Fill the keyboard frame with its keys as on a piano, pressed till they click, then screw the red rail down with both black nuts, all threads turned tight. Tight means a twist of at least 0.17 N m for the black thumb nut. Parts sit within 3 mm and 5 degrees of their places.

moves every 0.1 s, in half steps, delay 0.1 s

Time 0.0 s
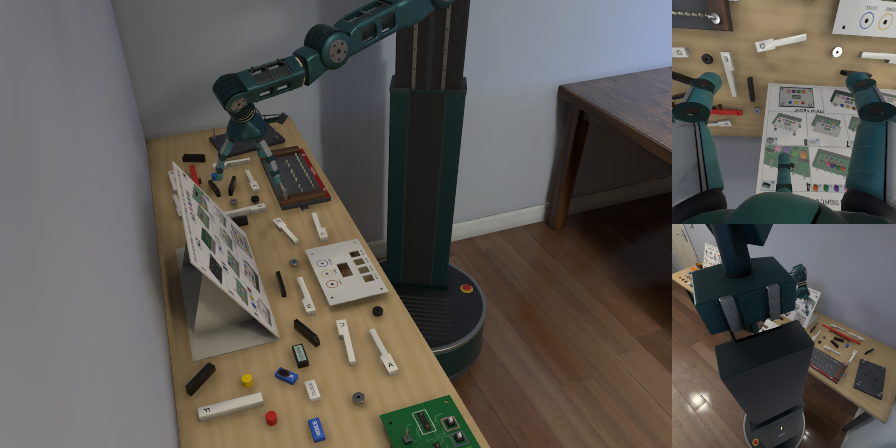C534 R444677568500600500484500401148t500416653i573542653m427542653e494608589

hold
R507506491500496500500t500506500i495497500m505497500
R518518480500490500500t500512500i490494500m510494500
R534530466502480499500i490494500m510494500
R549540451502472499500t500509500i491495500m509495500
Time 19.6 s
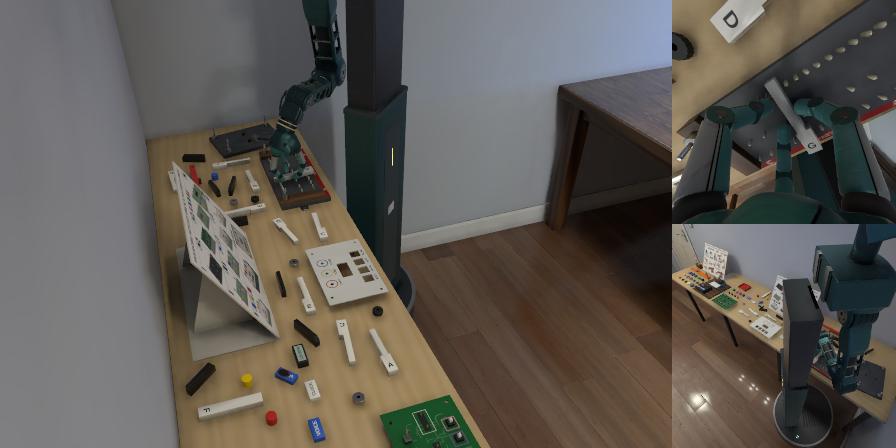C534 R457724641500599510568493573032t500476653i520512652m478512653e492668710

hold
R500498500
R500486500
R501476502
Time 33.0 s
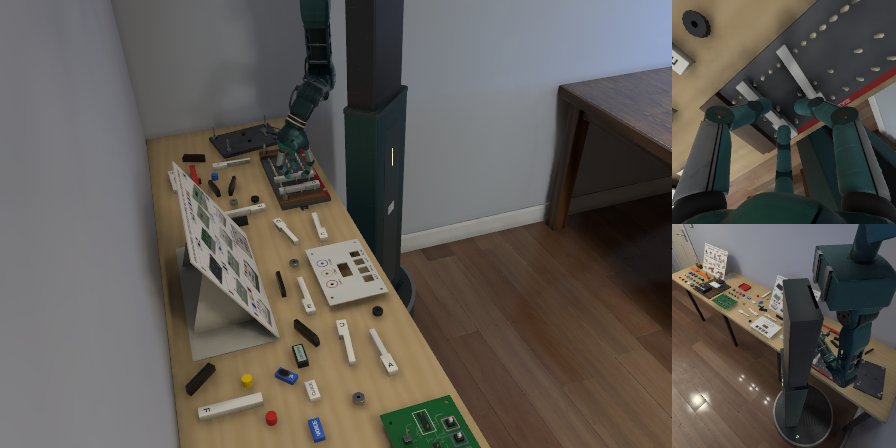C534 R463716635499599510578495562034t500474653i520512652m477514655e485670704

R429490553498574501500t500501500
R429494553498578501500
R429496553497576503500
R429498555497576503500
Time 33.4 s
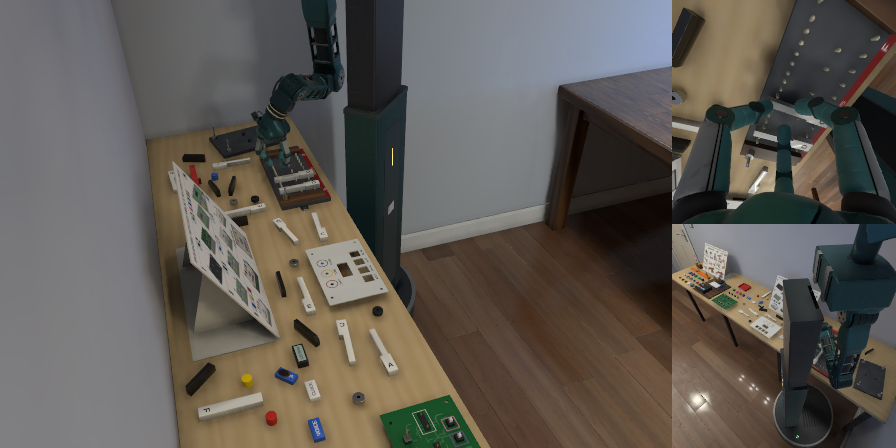C534 R449713646504600507599495514031t500476653i520512652m480512652e491670702

R429500555499576504500
R427502555499576504500
R427504555500576506500
R427506555500576506500
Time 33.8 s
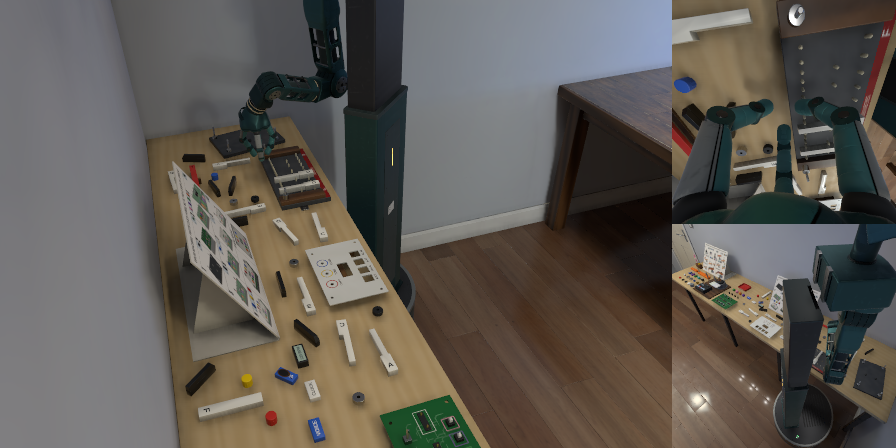C534 R434713657505600502591496459030t500476653i520512652m480512652e493672694

R429508553500576506500
R429510553501574504500
R440518546501564504500
R451526536503552505500
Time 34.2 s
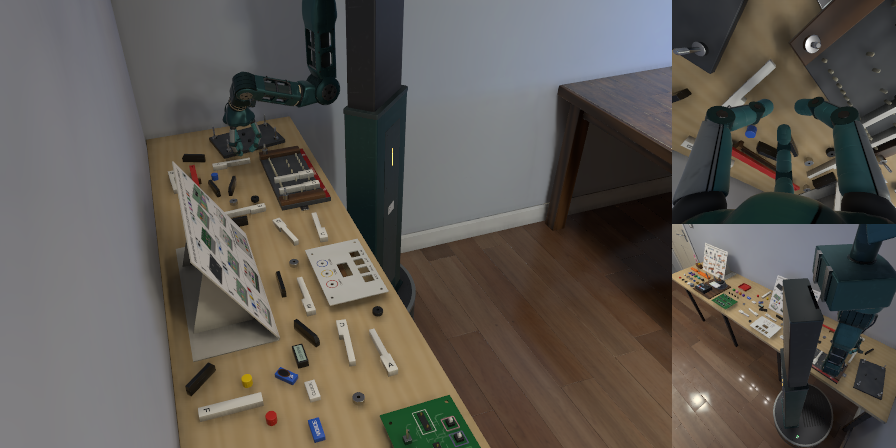C534 R419715669502600499556498417030t500476653i520512652m480512652e484673685

R468530524503534503500
R482528514501518502500
R492518506499508502500
R498508501
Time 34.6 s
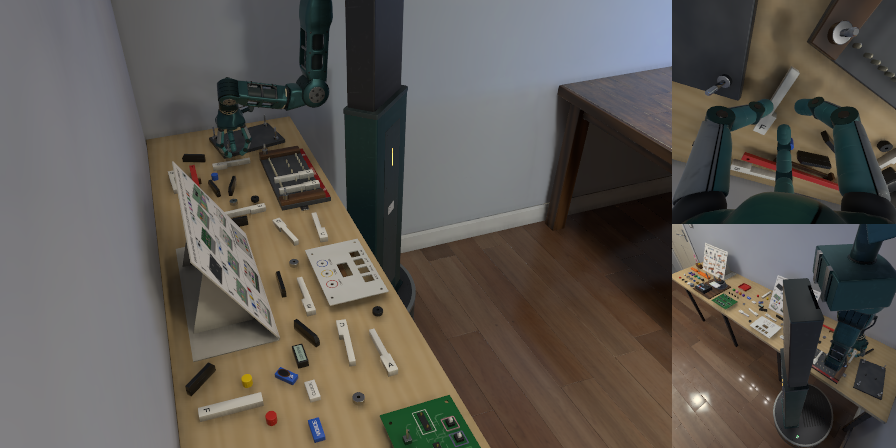C534 R411721674500600500532500405030t500476653i520512652m480512652e478673682

hold
hold
hold
R499510502502502499500
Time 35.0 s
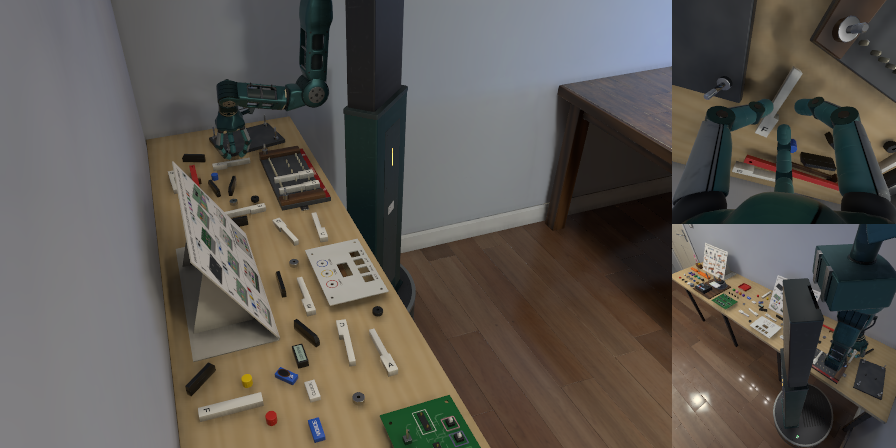C534 R411722675500600499530500405030t500476653i520512652m480512652e478673682

R499518504
R496526505
R497530503
R499528502
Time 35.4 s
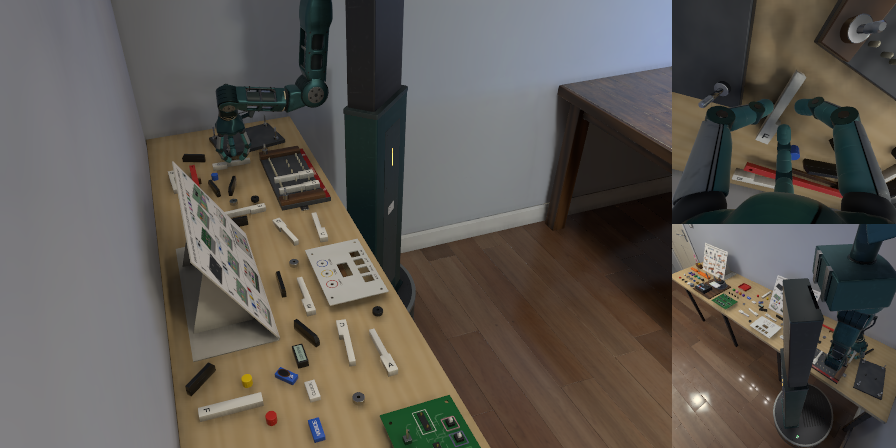C534 R411726675500600500529500404030t500476653i520512652m480512652e477673682

R500520500
R502512501
hold
hold
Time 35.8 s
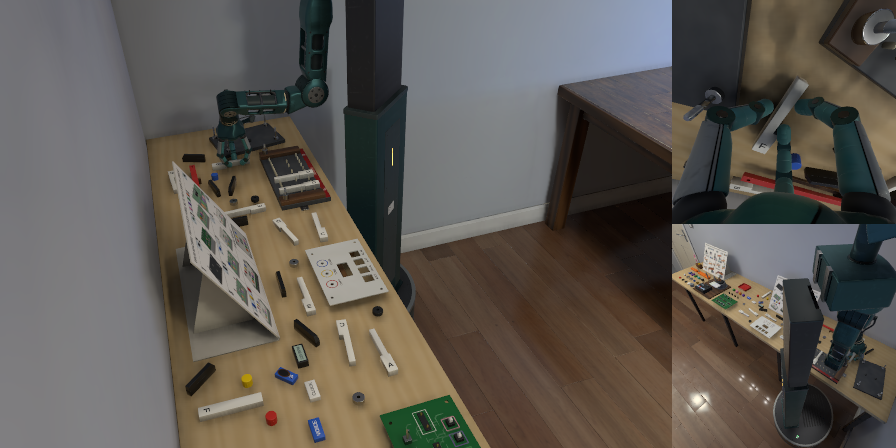C534 R411730675500600500530500404030t500476653i520512652m480512652e477673682

hold
Rt500505500i496498500m504498500
hold
Rt500505500i496498500
Rt500505500i496498500m504498500
Ri496498500m504498500
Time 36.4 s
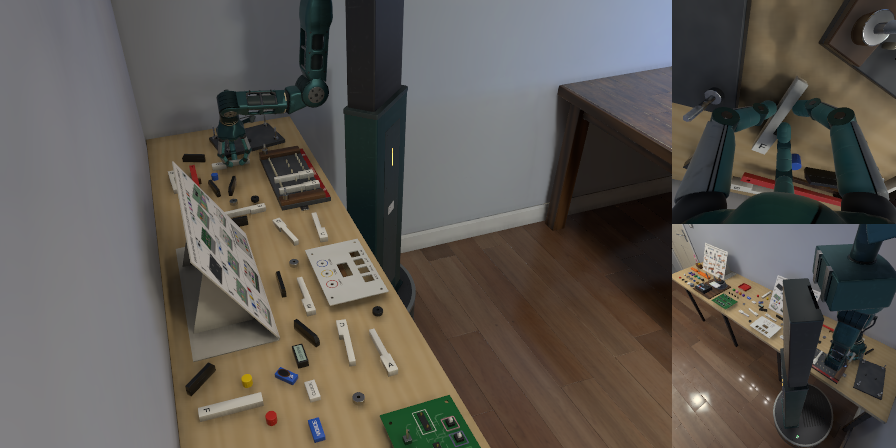C534 R411730675500600500529500404022t500481653i517510652m483510652e478673682

Rt500504498i496498498m504498498
Rt500507496i491495495m508495495
Rt500510495i488493493m511494494
R500498500t500510495
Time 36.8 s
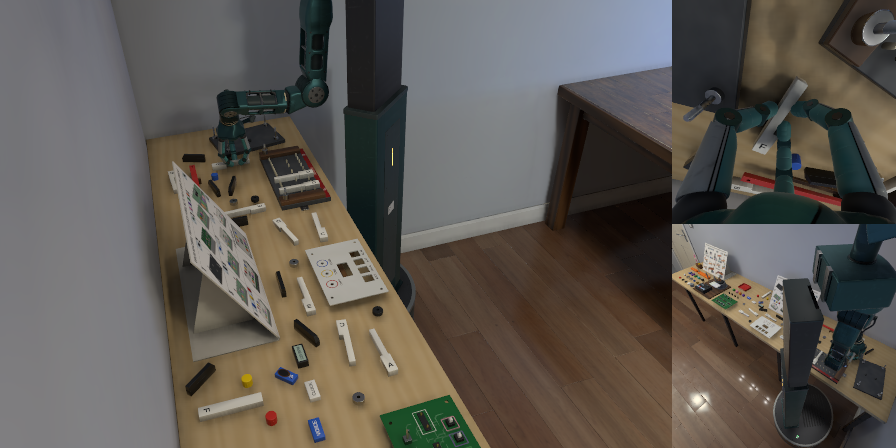C534 R411730675500600500529500404017t500483653i515509652m485508651e478673682

R500484500i490494494m510494495
R498468499500502500500
R496446493500506500500i492495495m508495495
R493432479499512504500t500511495
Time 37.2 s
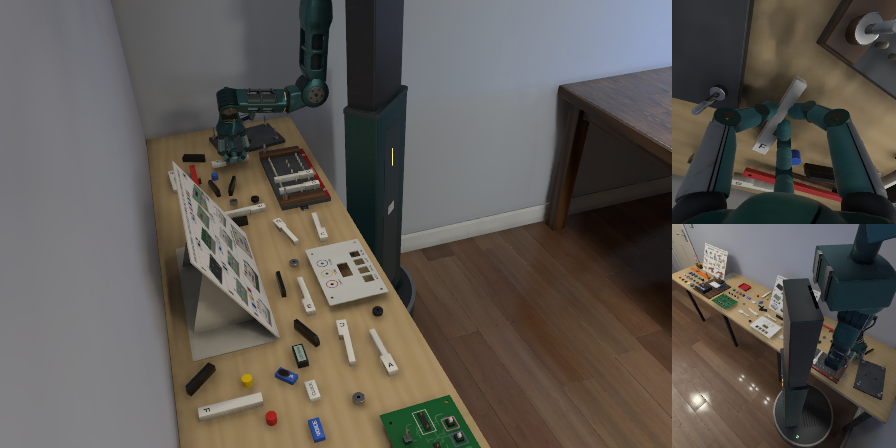C534 R411726675500600500529500404013t500482652i512507650m488507650e477673682

R485434448494522521500
R479448419487532540500
R479464411475538547500
R482474420463542546500
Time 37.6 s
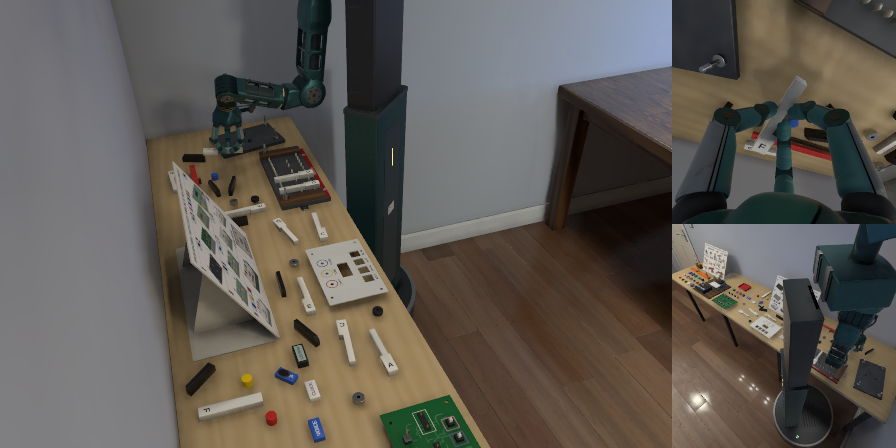C534 R407713665484599497514499401013t500482652i512507650m488507650e475672680

R486484438453546537500
R490490454445550526500
R495492465444554516500
R499492473445558505500
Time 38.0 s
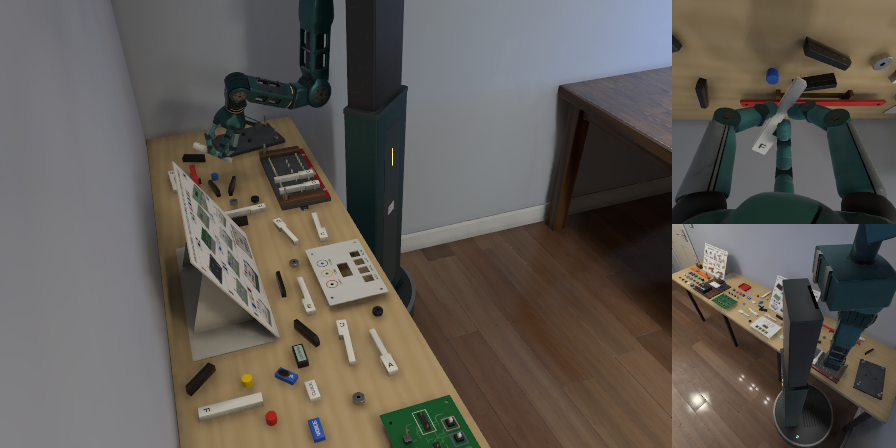C534 R403709650454586478485468406013t500482652i512507650m488507650e480673682

R503494480447558498500
R504496485448560492500
R507496489452560487500
R510496492453560483500
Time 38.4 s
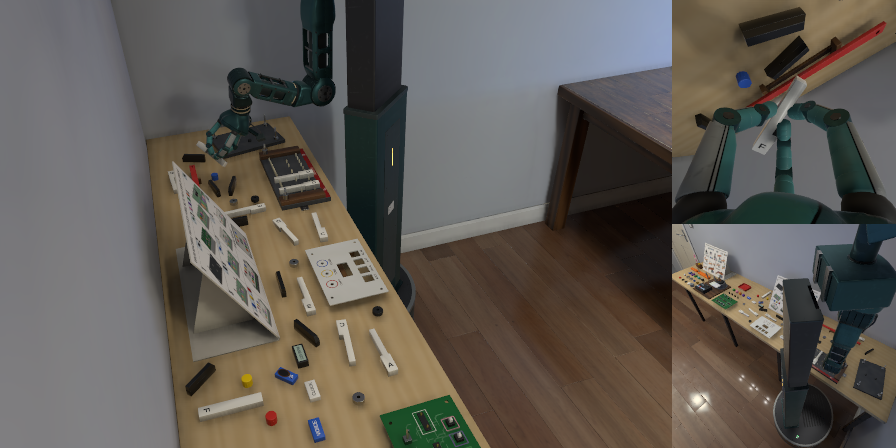C534 R403707645442575469450437440013t500482652i512507650m488507650e483673684

R512496495454560477500
R514494495456558473500
R516494496458558470500
R519496497460558466500
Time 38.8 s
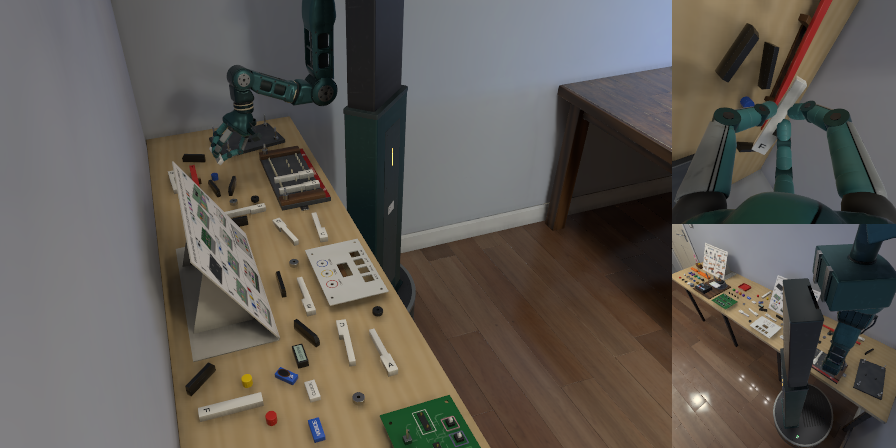C534 R406706644440575471424436491013t500482652i512507650m488507650e484673684

R525496499463556461500
R531496500464556457500
R537498500469554454500
R550502499475552449500
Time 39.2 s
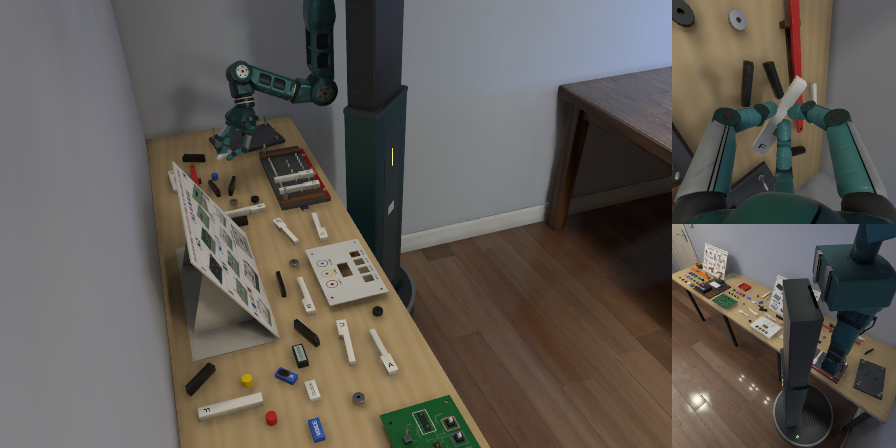C534 R411705644450582473416463540013t500482652i512507650m488507650e485673684

R567508498486548444500
R585516494500544440500
R603522489518534441500
R614528484530528444500
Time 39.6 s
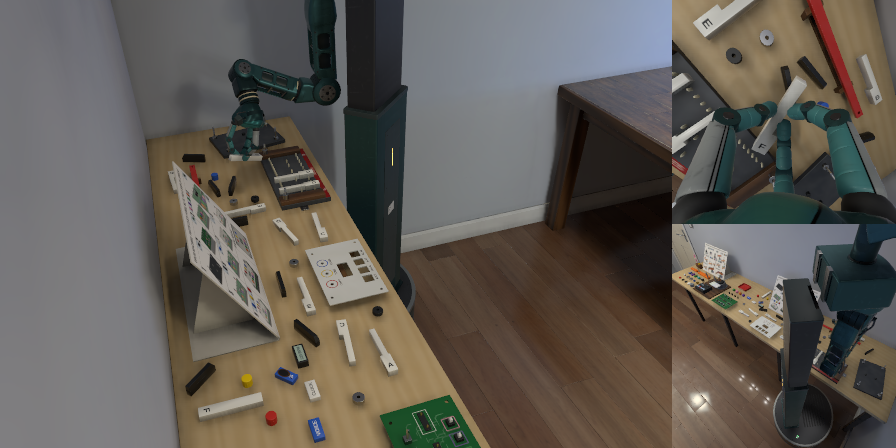C534 R426707643477595477430500571013t500482652i512507650m488507650e488673685

R615532482523536461500
R608532484512546480500
R588530489504542495500
R562528494500532500500
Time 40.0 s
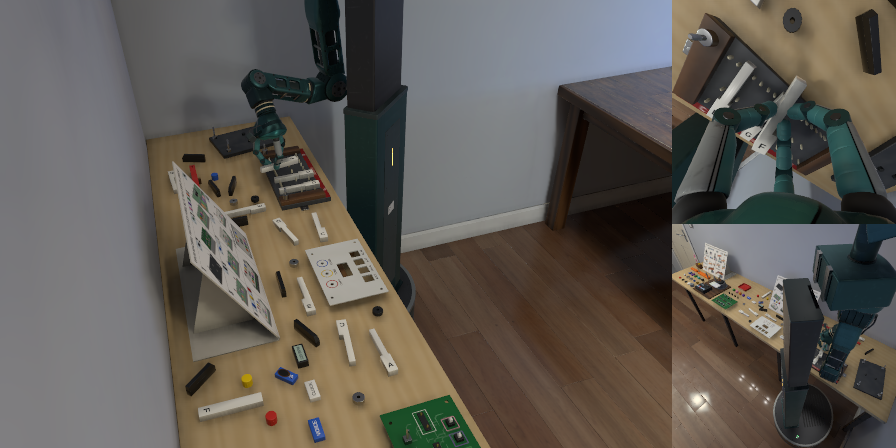C534 R450714640502600495452505588013t500482652i512507650m488507650e496671692

R535528495498522499500
R518524497498512499500
R507516498
R504506499499502502500
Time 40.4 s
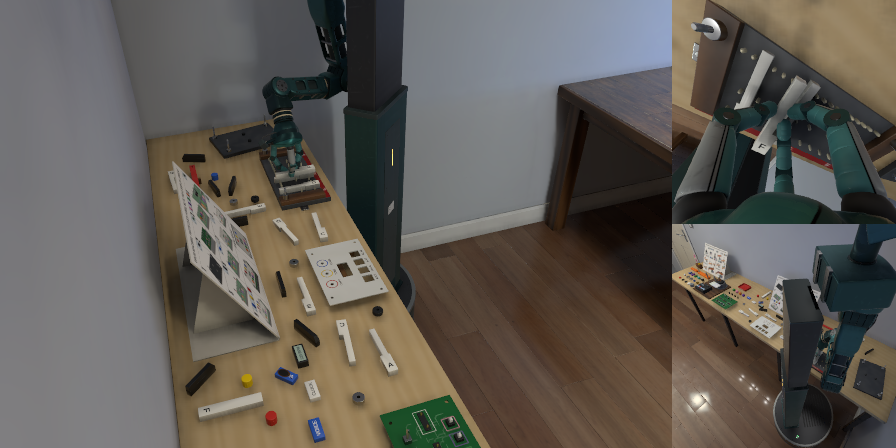C534 R460720639502600495469506595013t500482652i512507650m488507650e503669701

hold
hold
hold
hold
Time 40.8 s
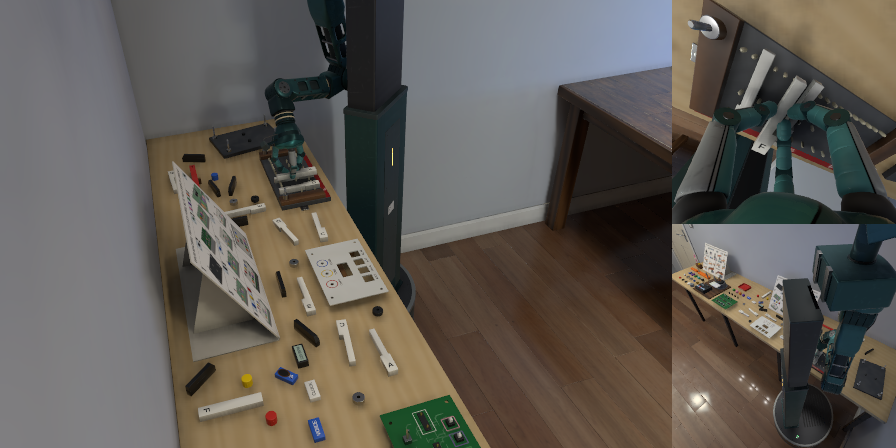C534 R460720638501600495469505595013t500482652i512507650m488507650e503668702

R494502498497500497500
R492504498495500495500
R494506498
R500508500
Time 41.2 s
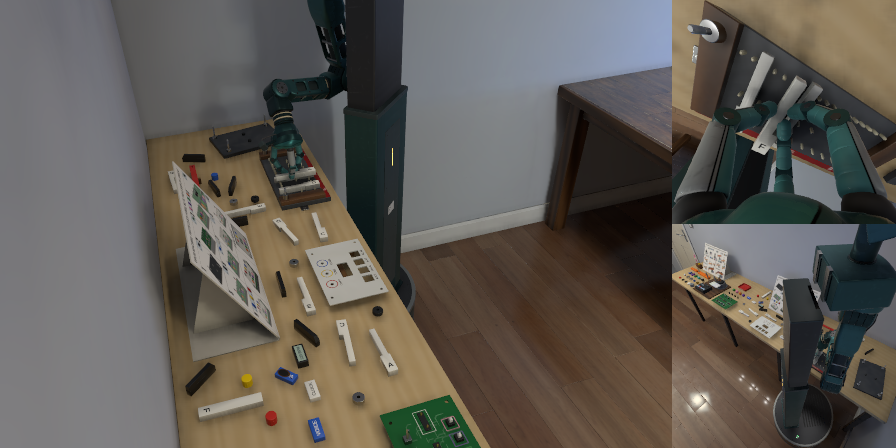C534 R459721638504600493470508595013t500482652i512507650m488507650e503669700

R500508500
R500510500
R500510500
R500510500
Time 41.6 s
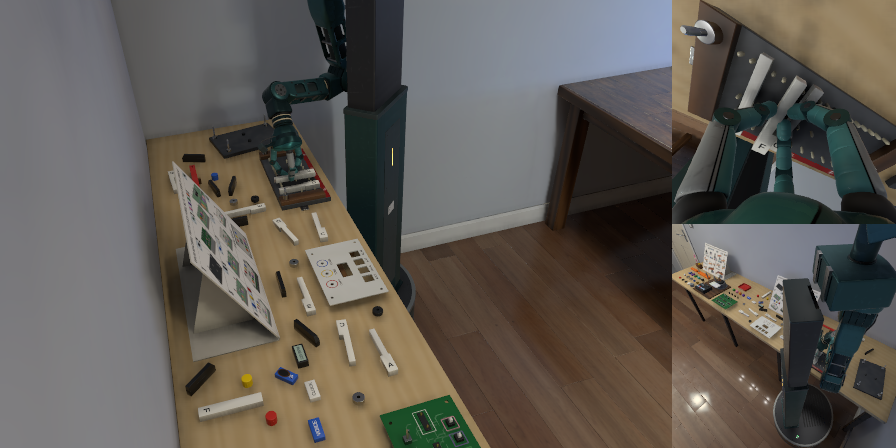C534 R459723638504600493470508595013t500482652i512507650m488507650e503669700

R500510500
R500510500
R500504500
R499498502
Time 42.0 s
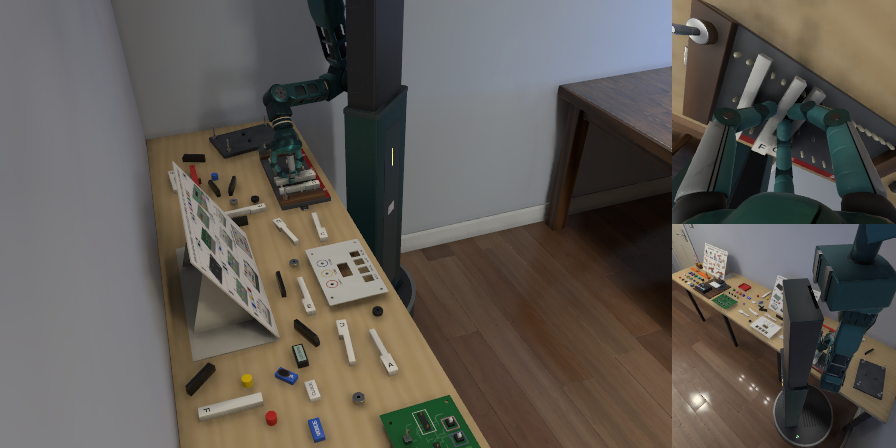C534 R459725638504600492470508595013t500482652i511507650m488507650e503669700

hold
R500498500
hold
hold
Rt500509496i494496497m506496497
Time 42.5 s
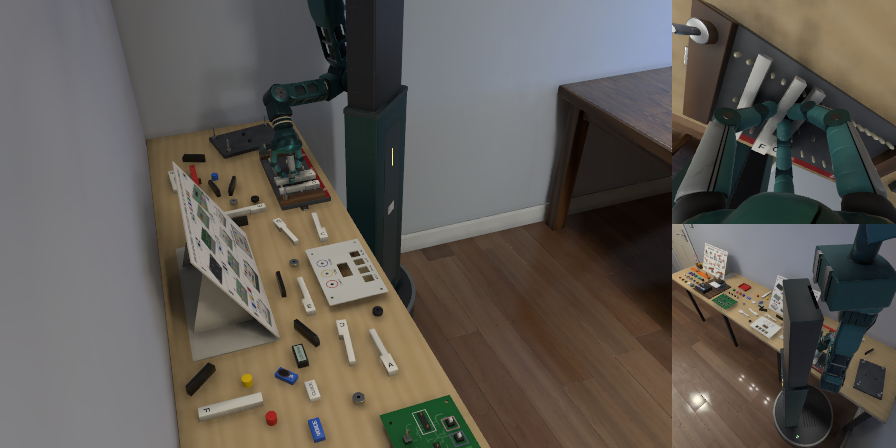C534 R459725638504600493470508595013t500482652i511507650m489507650e503669700

Rt500504498i500500499m500500499
Rt500497499i507504502m494504502
Rt500495500i509505503m491505503
R499496502t500495500i509505503m491505503
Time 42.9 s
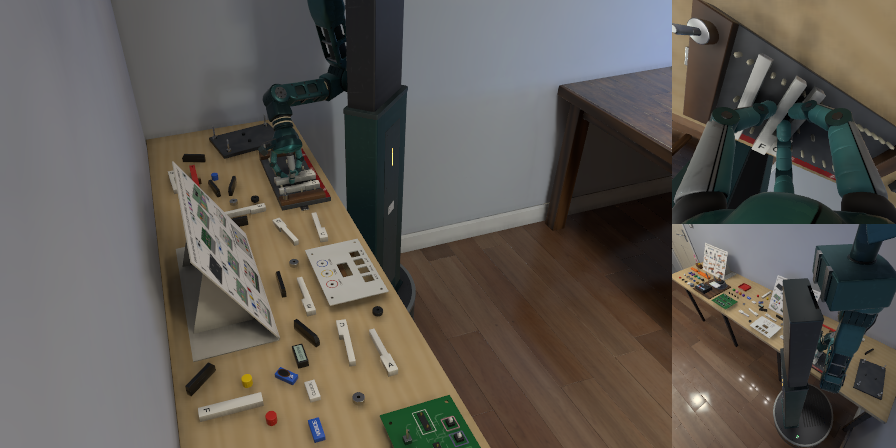C534 R459724638504600493470508595017t500480652i513508650m486508650e503669700

R499494504i509505503m491505503
Ri509505503m492505502
R498498506m492505502
Ri508505503
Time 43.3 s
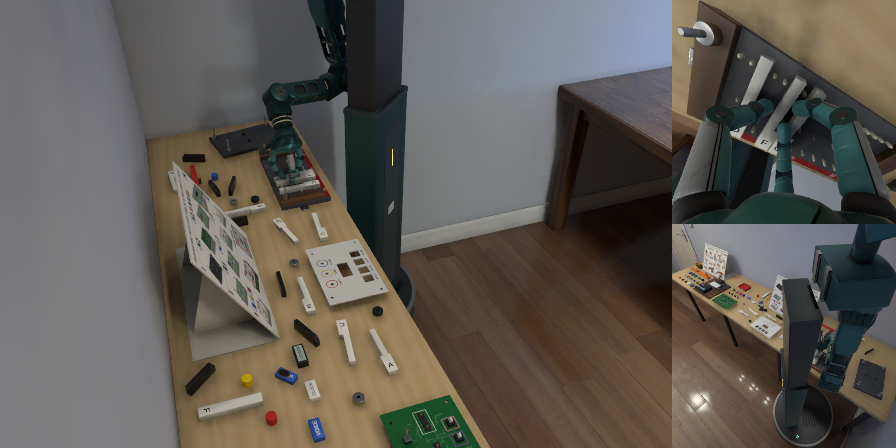C534 R459724638504600492469509595027t500476652i518510651m482511651e503669700

Rm492504503
R498498506i508505503
R498492506
R500484506m493504502
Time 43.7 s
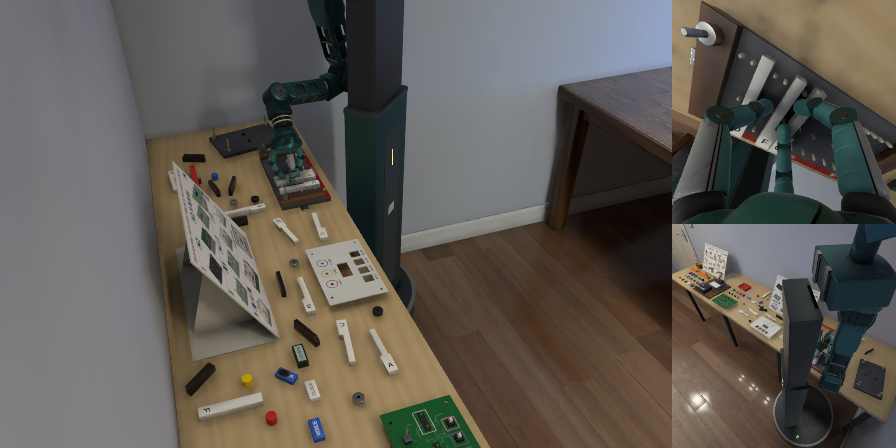C534 R459723638504600492469509595030t500476652i520511653m479512653e503669700

R507486498498502499500
R516492486496500499500i501501500m501500500
R517498482496500501500i496498498m504497499
R514500485496500501500i495497498m505497498
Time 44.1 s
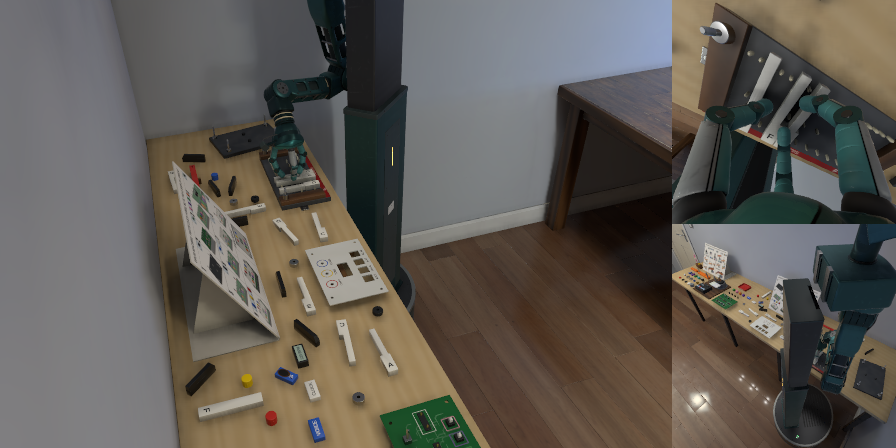C534 R461721636504599491470510595039t500476652i526515654m475515654e503668701

R508506492
R503510497m502499499
R500514500
R500514500i499499500
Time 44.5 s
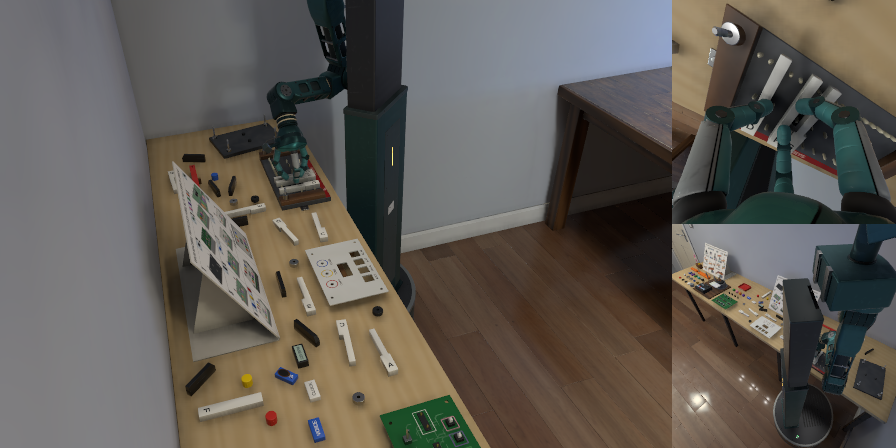C534 R463722635504599489470512595032t500476652i521512653m479512652e503668703

R500518500
R500522500500500500500
hold
Rm501500502
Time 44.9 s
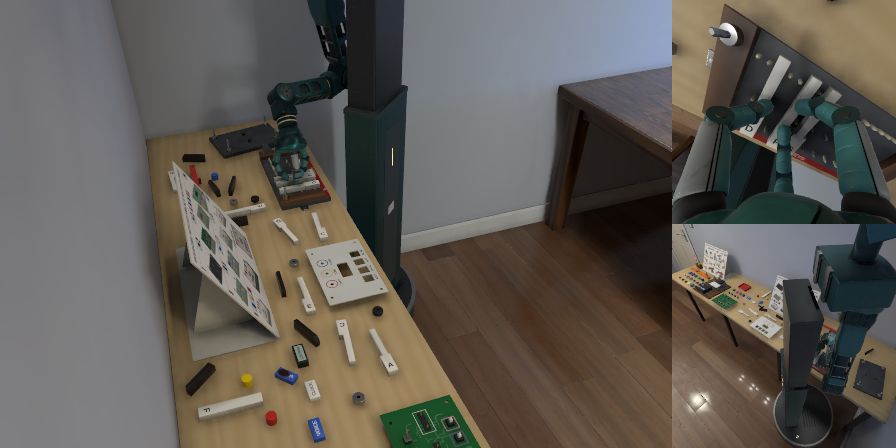C534 R463723635503599489470512595031t500476652i521512651m479512651e503668703

hold
hold
R496494499t500497500i503502502m498501502
R488472499500498500500m497502502
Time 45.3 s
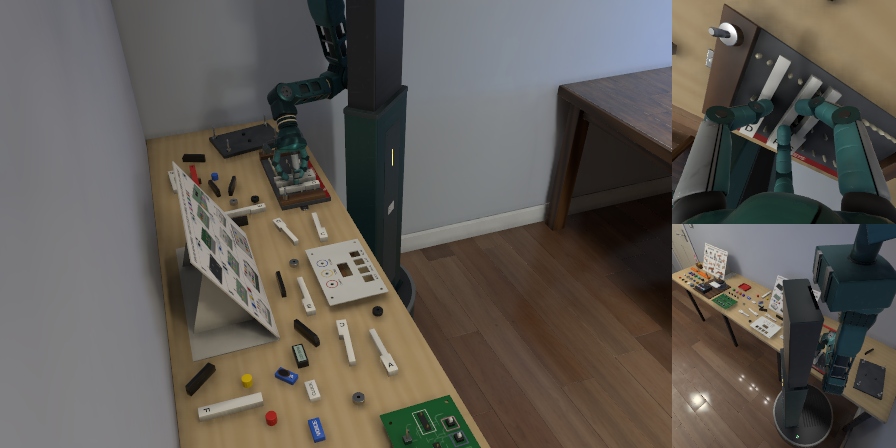C534 R463722635503599489470511595031t500476652i520512652m480512652e503668703

R458456495499492502500t500498500
R425456494503486505500i501500500m499501500
R392468493504480507500i500500499m500500499
R369480493506478510500
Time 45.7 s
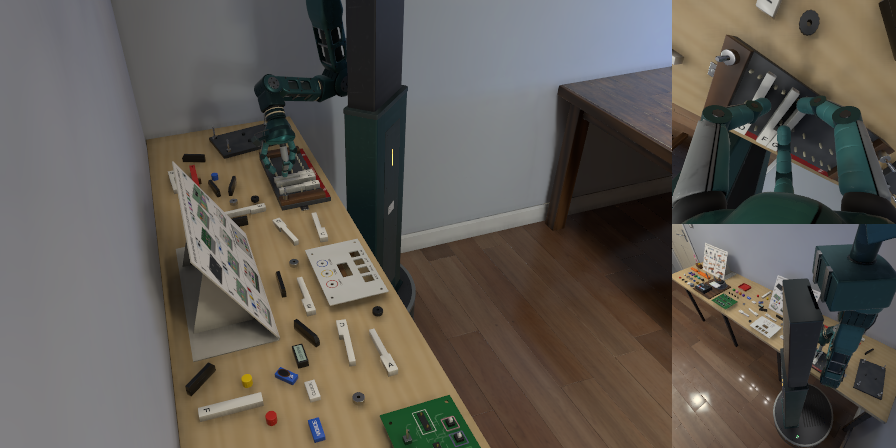C534 R452715634501600490463509592037t500473652i523513653m477513653e498671696

R358488496506476510500
R357492500506476510500
R360494505505476512500
R361498509505476514500
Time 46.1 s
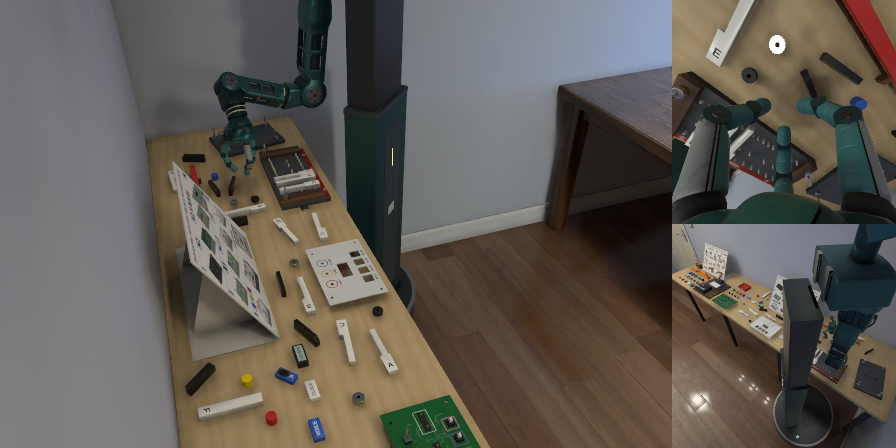C534 R422712633496600493447503585036t500473652i523513652m477513652e476672680

R361502516505474514500
R362506520503474513500
R363510522503476513500
R370516527503476513500
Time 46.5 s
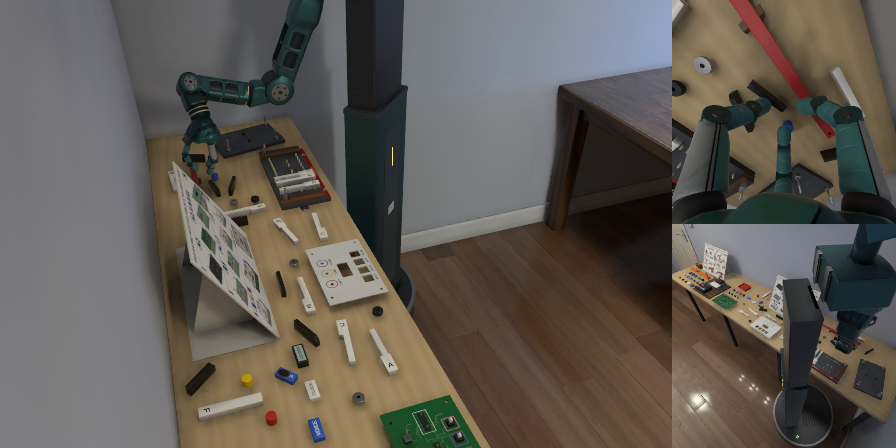C534 R391713637488599494432496573036t500473652i523513652m477513652e452666673

R396524525501480511500
R426534521500486508500
R459536512500492506500
R482532505501496504500
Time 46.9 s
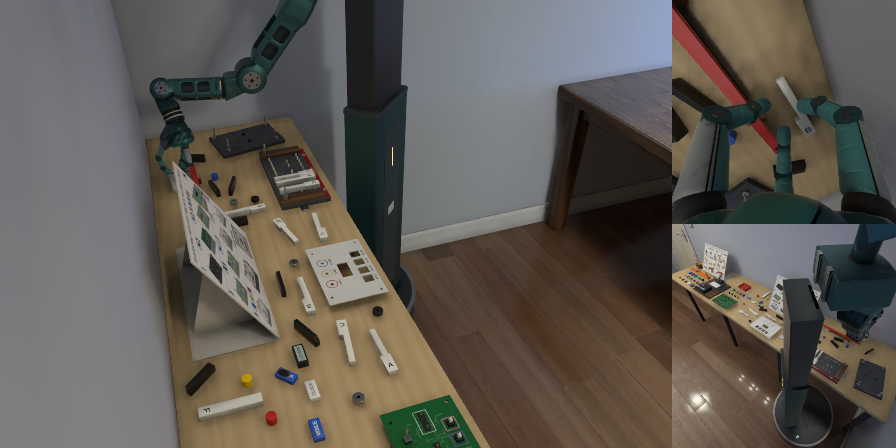C534 R371719642483598493423491564036t500473652i523513652m477513652e433656672

R496520501
R500508500
R500502500500500500500
hold
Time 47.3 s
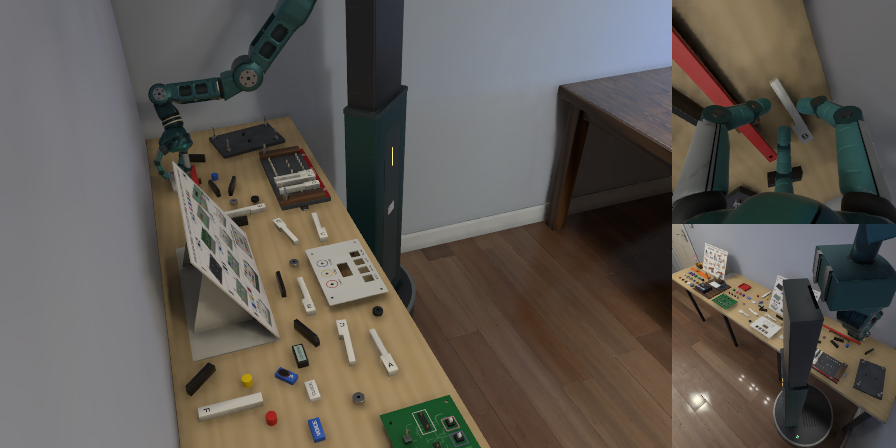C534 R370722642481598493423490563036t500473652i523513652m477513652e430654672

hold
hold
R496508501
R491518502
R491524502
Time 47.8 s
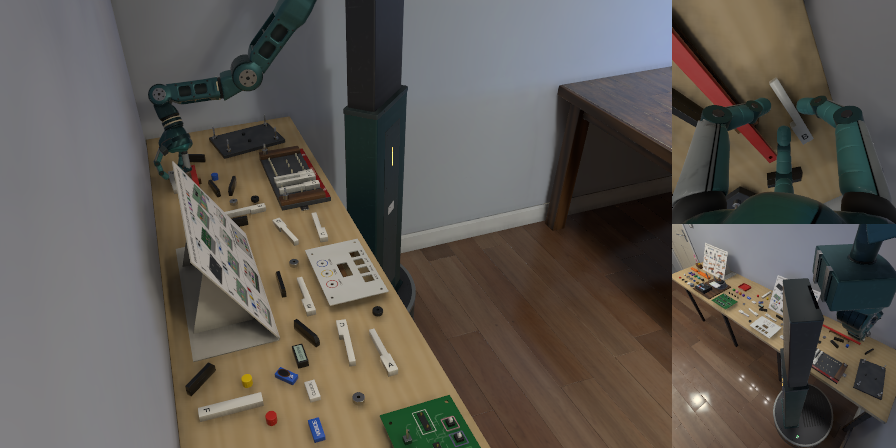C534 R369723642482598493423490563036t500473652i523513652m477513652e430653672

R493528502
R496526501
R500520500
R502510501
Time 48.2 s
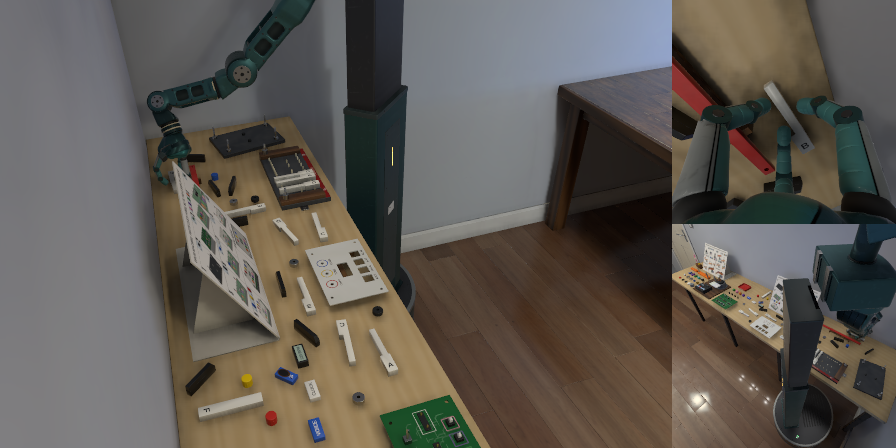C534 R368729643482598493423490563036t500473652i523513652m477513652e426650671

R500502500
hold
hold
Rt500505500i495497500m504497500
Rt500511500i491495500m509495500
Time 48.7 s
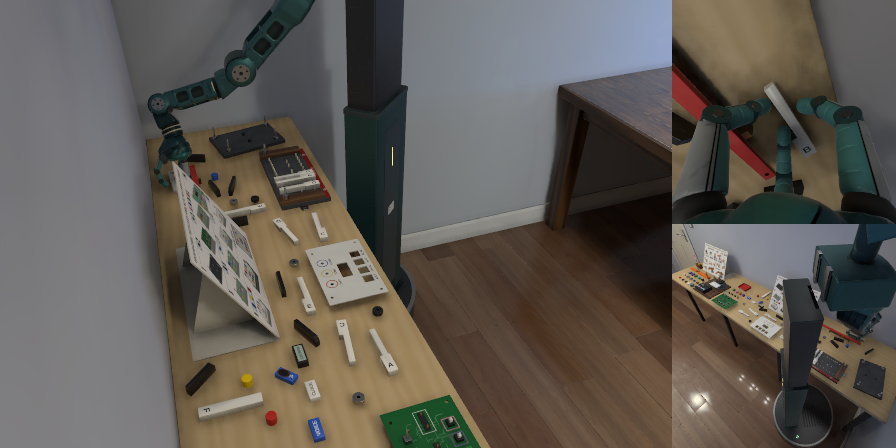C534 R368730643482598493423490563036t500473652i523513652m477513652e425650671

Rt500503499i496498499m504498499
Rt500507497i491495496m509495496
Rt500503500i497498500m503499500
Rt500502500i498499500m502499500
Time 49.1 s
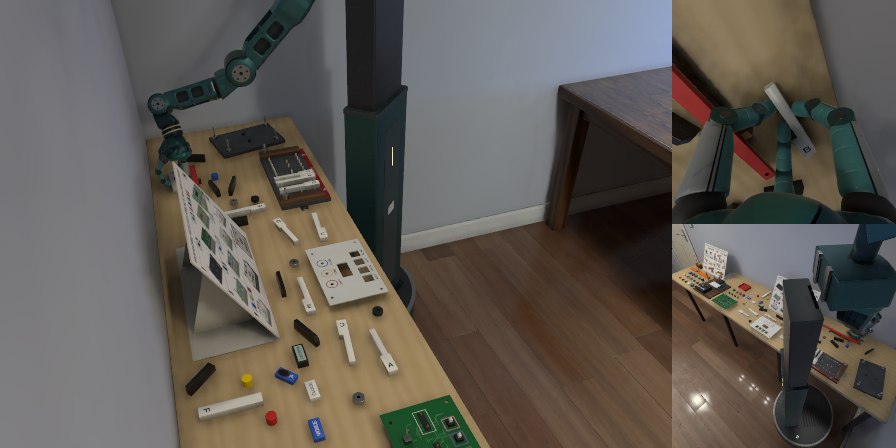C534 R368730643482598493423490563022t500480651i516510651m484510651e426650671

Rt500504499i493496498m506497498
Rt500508496i488493493m511493494
Ri488493493
Rt500509496i487493493m511494494
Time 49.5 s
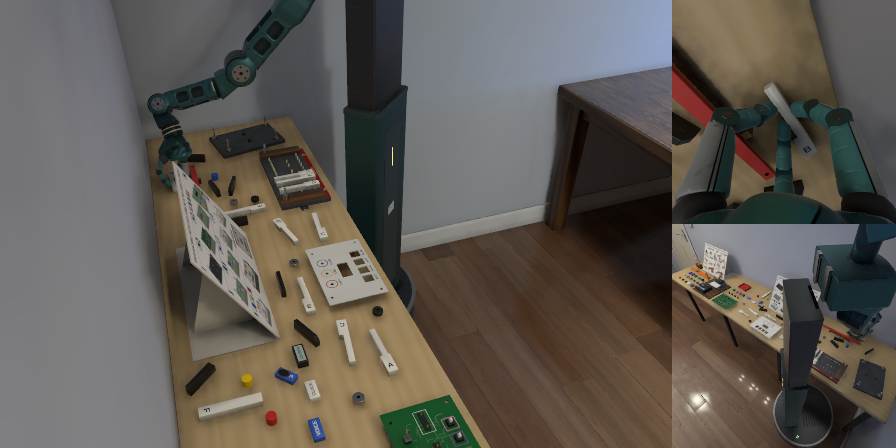C534 R368730643482598493423490563017t500484651i515509652m486508651e426650671

hold
R500490500
R500476500
R502458501
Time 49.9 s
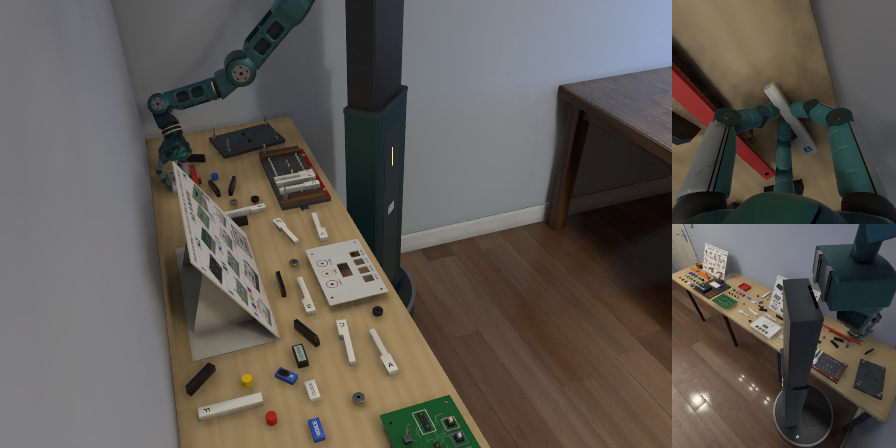C534 R368729643482598493423490563014t500486650i515509652m488507650e426650671

R505448504501504498500
R517450513501524488500
R529458524504548478500
R537466533504564478500
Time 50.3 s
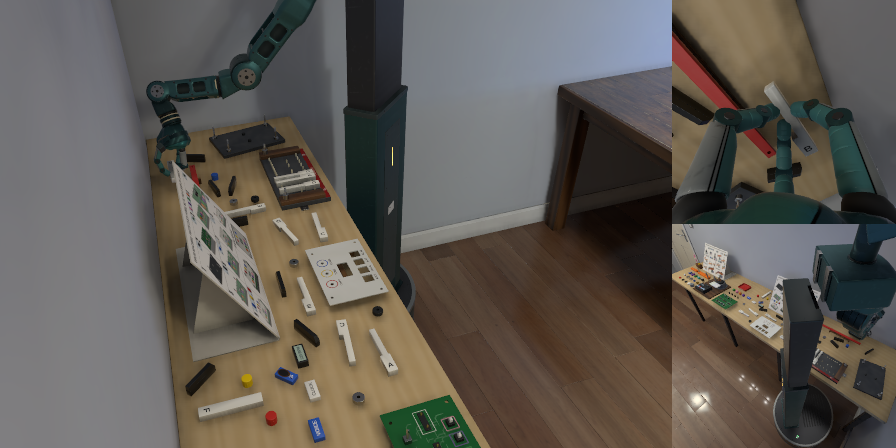C534 R369719644484599494427492568014t500486650i515509652m488507650e430653673

R537474537502572484500
R537482537500576492500
R536486537501578496500
R534490536503578503500
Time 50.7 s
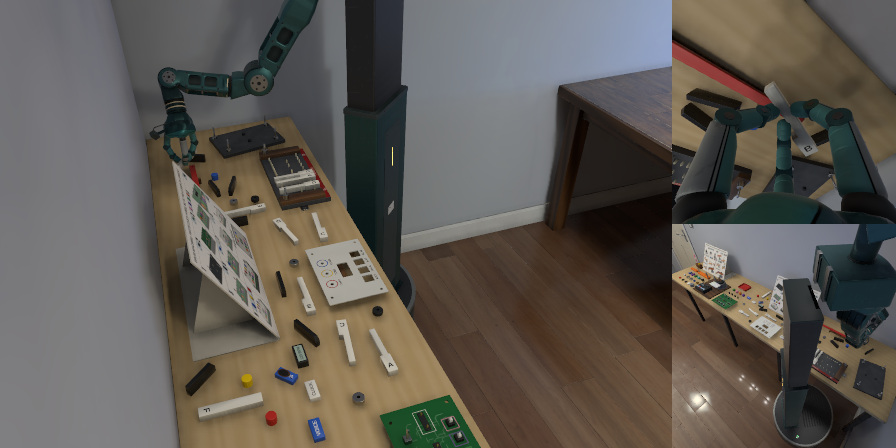C534 R377713651495600501469498595014t500486650i515509652m488507650e440661677

R530492535508572508500
R523494529513558514500
R516494523516542517500
R512498518516528517500
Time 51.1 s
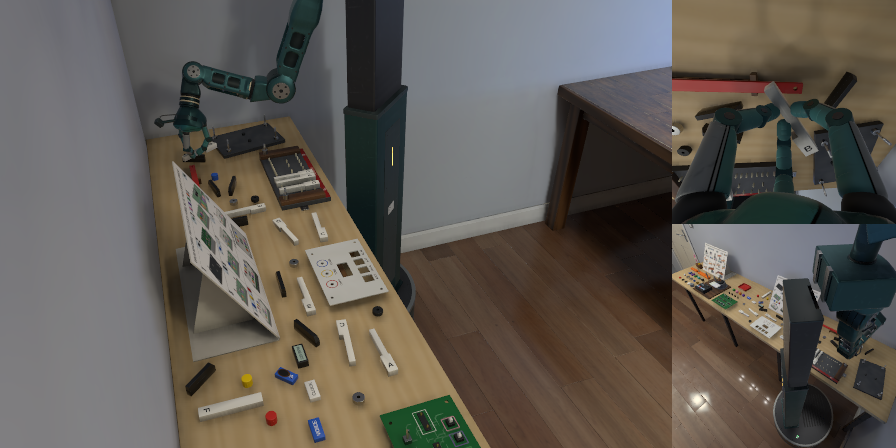C534 R383711659492599508520493598014t500486650i515509652m488507650e455668680

R507500512514518516500
hold
R501500502503502503500
hold
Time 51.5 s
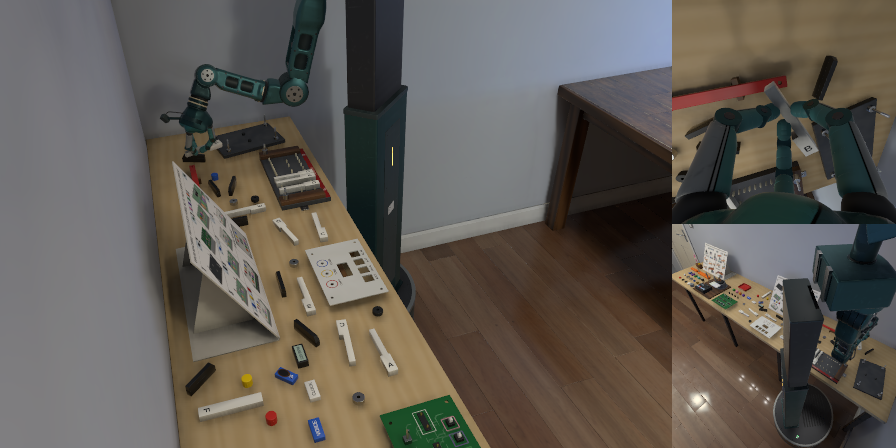C534 R385711662484597519535487593014t500486650i515509652m488507650e463670680

R500500500500500500500
hold
B494500496
B484500489
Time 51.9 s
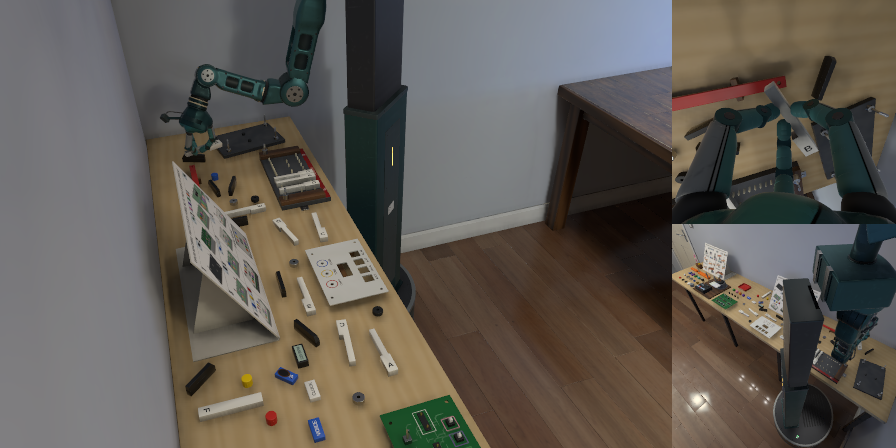C534 R385711662484597520536487593014t500486650i515509652m488507650e463670680

B473500481
B462501473
R507496498 B452502465
R504498499 B445502461
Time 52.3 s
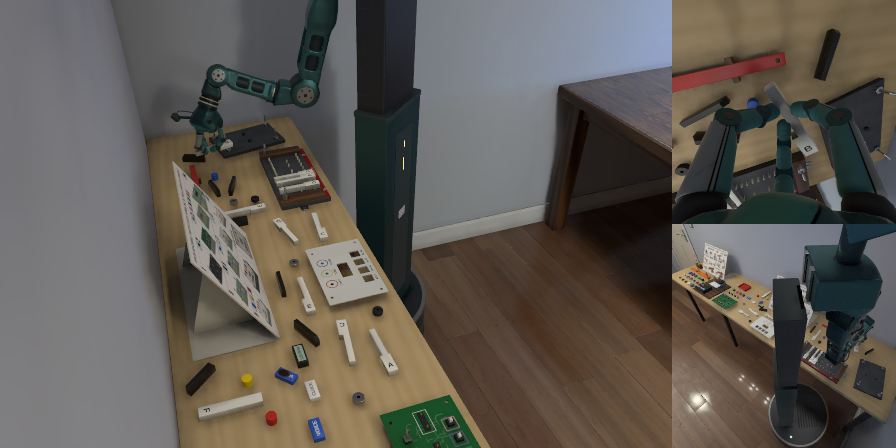C534 R395711663485597520541487590014t500486650i515509652m488507650e472670677

B440502459
R500500500 B434503455
B432503452
B432503453
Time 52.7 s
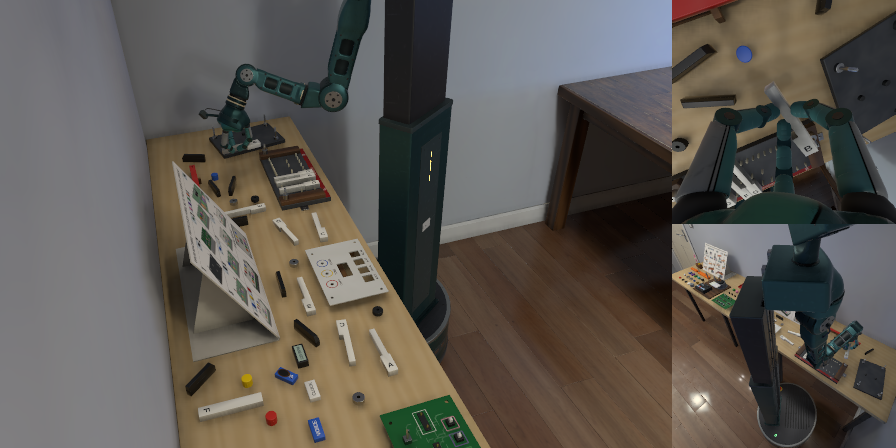C534 R418711664488597522553487584014t500486650i515509652m488507650e495670667

B434503455
B437503457
B443502461
B451502467
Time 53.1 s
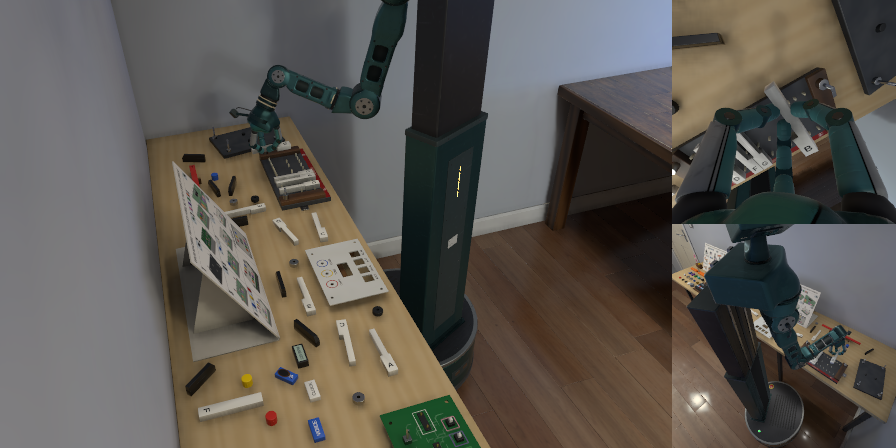C534 R441711660491597524563487576014t500486650i515509652m488507650e518670654

B460501473
B470501480
B481501487
R496502501
